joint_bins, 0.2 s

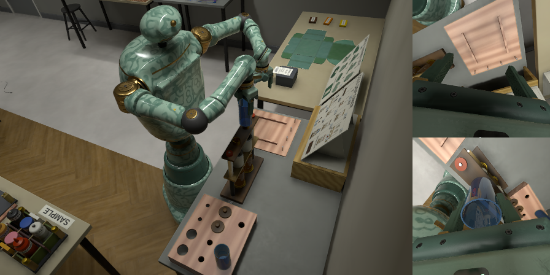R joints 93 3 -76 91 -139 131 153, 404 46 428, 0 0 -100, 92 -40 0, 57. L joints 65 80 -73 130 111 -102 -128, 329 347 296, 0 0 -100, 49 87 0, 100. Torso joints 397. Base. Camera 866 -772 1234, -46 53 -72, 82 56 -11

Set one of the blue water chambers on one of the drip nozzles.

125 129 127 129 126 126 129 112 128 128 128 128 128 128 128 233 128 128 128 128
